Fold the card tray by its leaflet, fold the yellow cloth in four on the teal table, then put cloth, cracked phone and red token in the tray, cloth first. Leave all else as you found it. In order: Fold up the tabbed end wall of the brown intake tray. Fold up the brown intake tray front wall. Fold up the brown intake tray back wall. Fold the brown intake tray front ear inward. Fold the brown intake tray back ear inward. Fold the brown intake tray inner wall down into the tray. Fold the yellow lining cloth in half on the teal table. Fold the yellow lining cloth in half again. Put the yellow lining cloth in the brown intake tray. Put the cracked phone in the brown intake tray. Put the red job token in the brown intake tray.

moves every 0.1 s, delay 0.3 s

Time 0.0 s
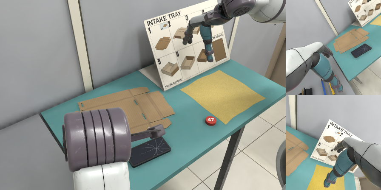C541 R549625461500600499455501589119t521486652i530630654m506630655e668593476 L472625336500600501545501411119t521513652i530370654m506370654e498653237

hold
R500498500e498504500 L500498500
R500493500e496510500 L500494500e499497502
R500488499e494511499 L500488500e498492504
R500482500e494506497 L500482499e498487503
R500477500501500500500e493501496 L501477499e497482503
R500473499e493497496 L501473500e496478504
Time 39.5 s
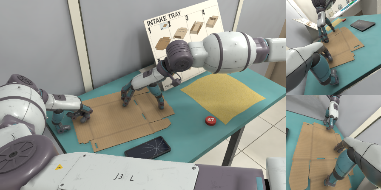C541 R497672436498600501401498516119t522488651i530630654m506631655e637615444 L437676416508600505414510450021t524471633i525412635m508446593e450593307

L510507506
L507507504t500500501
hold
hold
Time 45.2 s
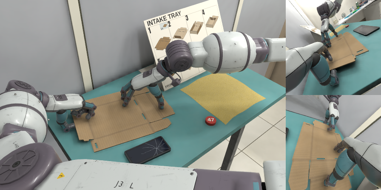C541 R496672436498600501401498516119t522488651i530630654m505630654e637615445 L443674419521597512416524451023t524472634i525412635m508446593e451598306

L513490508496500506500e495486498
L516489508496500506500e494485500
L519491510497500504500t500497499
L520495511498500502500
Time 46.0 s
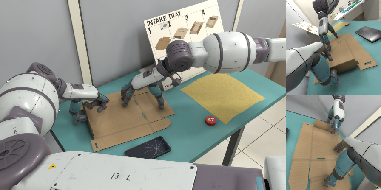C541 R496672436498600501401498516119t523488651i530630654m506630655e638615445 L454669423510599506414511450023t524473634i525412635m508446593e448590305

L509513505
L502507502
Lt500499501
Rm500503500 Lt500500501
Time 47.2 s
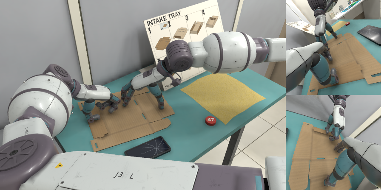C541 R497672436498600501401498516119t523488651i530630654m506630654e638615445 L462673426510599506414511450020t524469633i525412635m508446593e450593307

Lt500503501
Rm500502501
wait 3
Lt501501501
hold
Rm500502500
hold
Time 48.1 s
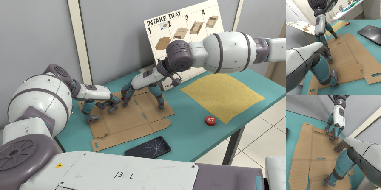C541 R497672436498600501401498516119t523488651i530630654m506630655e638615445 L462673426510599506414511450022t524472633i525412635m508446593e450593307

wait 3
Rm499502500 Lt500501500
Lt500501500
Lt500500499
Lt500499500
hold
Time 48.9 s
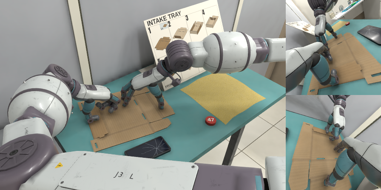C541 R497672436498600501401498516119t523488651i530630654m506630654e638615445 L462673426510599506414511450022t524472634i525412635m508446593e450593307

hold
hold
Rm500502501
hold
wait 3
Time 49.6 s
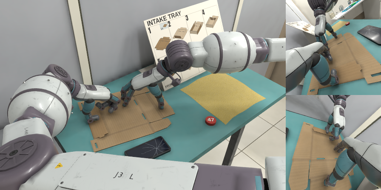C541 R497672436498600501401498516119t523488651i530630654m506630654e637615445 L462673426510599506414511450022t524471633i525412635m508446593e450593307

hold
L499483502t500501500i500499500e496488497
L497465501e492478494
L487461496499502502500e492475494
L476473490498504503500e495481497
L466485486497505504500e497486499
Rm500502500 L465496485496505504500e499491501
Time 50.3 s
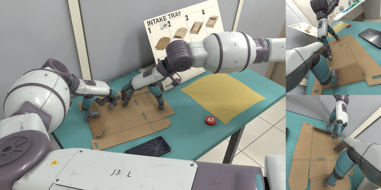C541 R496672436498600501401498516119t523488651i530630654m506630655e638615445 L462665426509599506414511449023t524472633i525412635m508446593e448588306

L477502491497503503500e499495503
L491502498e500498502
hold
hold
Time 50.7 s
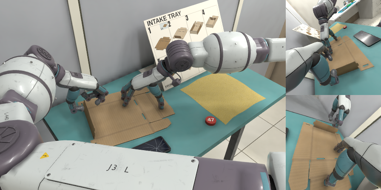C541 R497672436498600501401498516119t523488651i530630654m506630655e638615445 L451658421504600503411505454023t524472633i525411635m508446593e446582305

hold
hold
hold
hold
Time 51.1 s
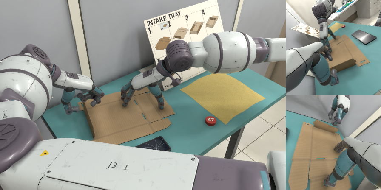C541 R497672436498600501401498516119t523488651i530630654m506630654e638615445 L448658420502600501410503456023t524472633i525411635m508446593e446582305

hold
hold
hold
hold
hold
hold
hold
hold
hold
hold
hold
Rm499502501
hold
hold
hold
hold
hold
Rm500503500
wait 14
Rm499502500
hold
hold
hold
hold
hold
hold
hold
hold
Rm500502500
hold
hold
hold
hold
hold
Rm500502501
hold
hold
hold
hold
hold
hold
L498503501
L498510501
L499517501t500497499i500503499m500500499
L499522501t500499500i500501500m500499500
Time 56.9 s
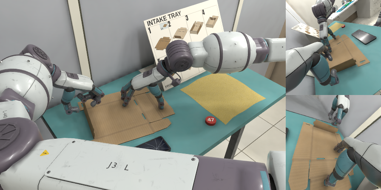C541 R497672436498600501401498516119t523488651i530630654m506630654e638615445 L448658420502600501410503456023t524472633i525411635m508446593e446582305

L499522501t500498500i500502500
L499521501t501495499i501505499m500500497
L499519501t500501500i500501500m500501500e503506502
L499513501t500497499i500503499m500501499
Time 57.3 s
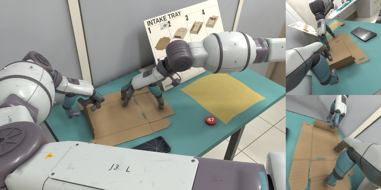C541 R497672436498600501401498516119t523488651i530630654m506630654e638615445 L447664420503600501410503456021t524470633i525413635m508446593e447585306

Lt500502501i500498501m500499503
Lt500501501m500499504
hold
Lm500499505
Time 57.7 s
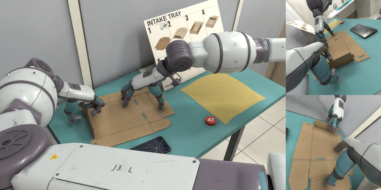C541 R497672436498600501401498516119t523488651i530630654m506631654e638615445 L448669420503600502410503456017t524468632i526416634m509446589e448588307

Lm500499505
Lm500499506
hold
Lm499500506
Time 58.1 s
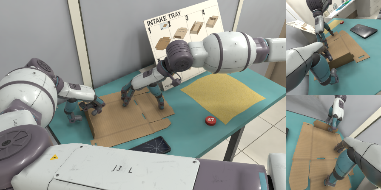C541 R497672436498600501401498516119t523488651i530630654m506631654e637615445 L448669420502600502410503456020t524470633i526414635m509445590e448588307

Rm500501501
hold
Lm500500505
L497509500
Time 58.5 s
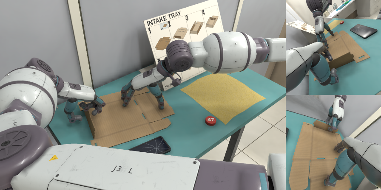C541 R497672436498600501401498516119t523489651i530630654m506631654e637615445 L448668420502600502410503456020t524470633i526414635m508445592e448588307

Lm500500504
hold
Lm500500503
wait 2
Rm501500500 Lt500497500i500502500m500500501
Lt500495500i500505500m500499500
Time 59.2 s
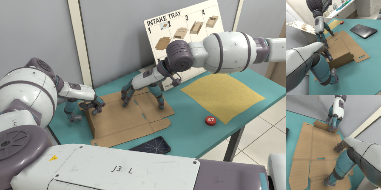C541 R497671436498600501401498516119t523489651i530630654m506631655e638615445 L448668420502600502410503456019t524470633i526414635m508446593e448588307

hold
Li501505500
Lt500498500i501505500m500500502
Li501505500
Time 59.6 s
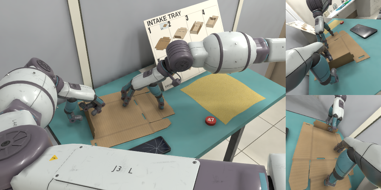C541 R497672436498600501401498516119t523489651i530630654m506631655e637615445 L448668420502600502410503456018t524468634i526415635m508446592e448588307

Lt499498500i500505500
Lt499497500i500505500m500500503
Li500505500
Rm500499500 Lt500496499i500505500
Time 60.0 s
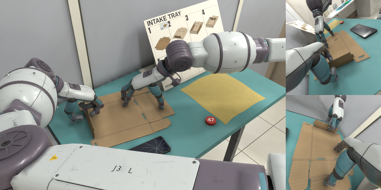C541 R497672436498600501401498516119t523488651i530630654m506631654e637615445 L448669420502600502410503456010t525464634i527423635m508446590e448588307

Lt500496500i500499500
Lt501496500i500499500
Rm500499501 Lt500496500
Lt500496500
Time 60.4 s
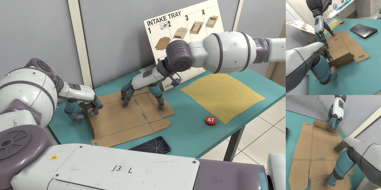C541 R497672436498600501401498516119t523488651i530630654m506631654e637615445 L448669420502600502410503456004t524461633i527428636m508446590e448588307

Lt500496500
Lt500496500
Rm500499502 Lt500496500
Lt500496500
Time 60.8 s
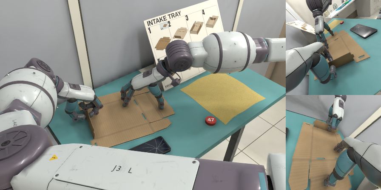C541 R497672436498600501401498516119t523488651i530630654m506631654e637615445 L448669420502600502410503456000t524456633i527427636m508446590e448588307

Lt500496500
Lt501499498i501504498m500500502
Lt501494496i502510496m500500499
Lt502488492i503515492m500500497
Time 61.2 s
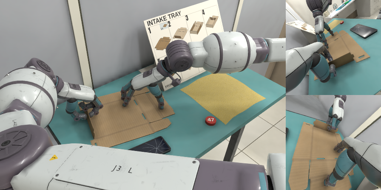C541 R497672436498600501401498516119t523488651i530630654m506631655e638615445 L448669420502600502410503456000t524451633i527427636m508446590e448588307

Lt502486492i503516491m500500496
Rm500499500 Lm500500496
Lt502486492m500500496
Lm500500496
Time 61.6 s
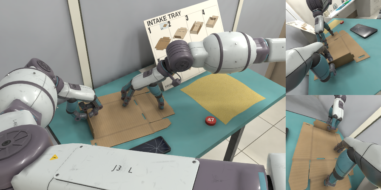C541 R497671436498600501401498516119t523488651i530630654m506630655e638615445 L448669420502600502410503456000t525449632i528430635m509446588e448588307

Lm500500496
hold
Lm500499498
hold
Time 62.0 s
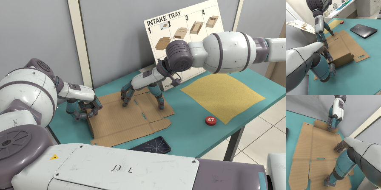C541 R497672436498600501401498516119t523488651i530630654m506630654e637615445 L448669420503600502411503455000t524449632i527430634m509446583e448588307

Rm500499501
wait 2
R500497499
R500478499
R497461493499498499500t499499501
R496457483500494497500t497497501
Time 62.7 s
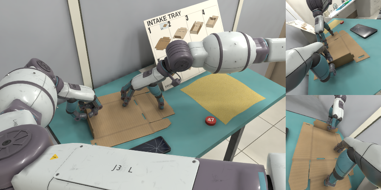C541 R497672436498600501401498516119t523489651i530630654m506631654e637615445 L448669420503600501411503455000t524449631i527430634m509445579e448588307

R494468469500490496500t497497500m500501499
R493480460499487495500t498498500e477487504
R492487454499485494500
R491488454500485493500
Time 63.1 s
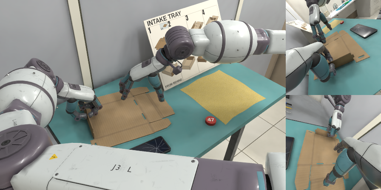C541 R496656431501600501401500510119t523487652i530630654m506629655e635610447 L447669420503600501411503455000t524449631i528430634m509445579e448588307

R492488453500485493500
R492488453500485494500
R492488453500485494500
R492488454501485494500e463490494
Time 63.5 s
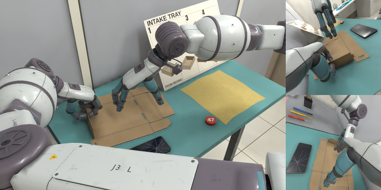C541 R494651414507600502401507491119t522486652i530630654m506630654e625606448 L447669420503600501411503455000t524449631i528430634m509445579e448588307

R494492468501489496500e473491496
R496497486500495498500
hold
hold
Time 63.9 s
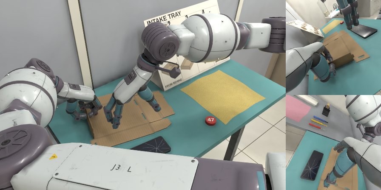C541 R491645394515599506406516470119t522486652i530630654m506630654e610603446 L448669420503600501411503455000t524449631i528430634m509445579e448588307

hold
hold
R499502501
R498503502
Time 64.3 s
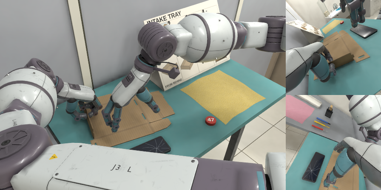C541 R490644390516598506408517466119t522486652i530630654m506631654e606602446 L448669420503600501411503455000t524449631i528430634m509445579e448588307

hold
hold
hold
Rt501501500i500501500
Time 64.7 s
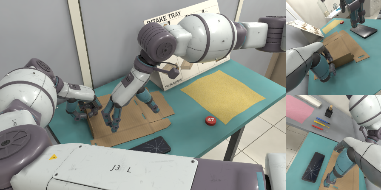C541 R490644391516598506408517466119t522486652i530630654m506631654e606602446 L447669420503600501411503455000t524449631i528430634m509445579e448588307

Rt529519503i501512495m500506500
Rt564555493i503523488m500524496
Rt572589470i506540474m500536490
Rt537607446i507536471m501543479
Rt488592447i505527475m501534477
Ri502510489
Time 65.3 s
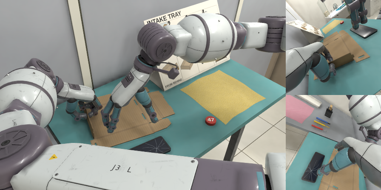C541 R490644391516598506408517466114t554505654i531640649m506640654e606602446 L447669420503600501411503455000t524449631i528430634m509445579e448588307

Rt482519490i501503496m500505495
Rt494503500i499487509m500492506
Rt502497502i497460515m500467518
Rt502497503i496439508m500440515
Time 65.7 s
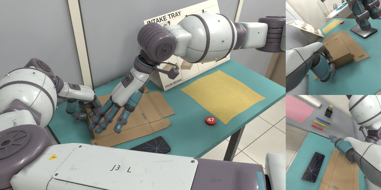C541 R490644391516598506408517466038t583621595i537674624m506686629e606602446 L447669420503600501411503455000t524449631i528430634m509445579e448588307

Rt504496503i497445494m500437502
Rt506496501m500454491
hold
Rt503497501i500497498
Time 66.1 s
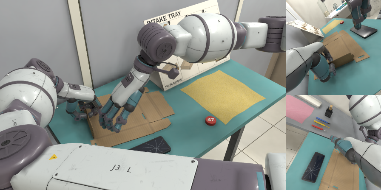C541 R490644391516598506408517466000t579622597i533620639m506638648e606602446 L447669420503600501411503455000t524449631i528430634m509445579e448588307

hold
Rt521477508
Rt523476508
Rt522475506
